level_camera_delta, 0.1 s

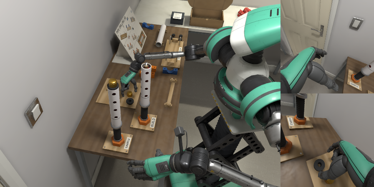R -53 1018 1039, 11 97 -19, -87 0 -50, 48, tips 15 4 125, 15 89 126, 7 43 74, -10 40 66, -22 39 59. L 26 772 451, -33 70 64, 88 -2 47, 96, tips 15 12 123, 21 -106 124, 4 -106 125, -13 -107 122, -28 -104 102. Base. Camera 1114, 1 70 71, 100 -1 0

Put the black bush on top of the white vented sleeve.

R496511504506499504501t500500500i500500500m500500500r500500499l500500500 L500500500 B500500500
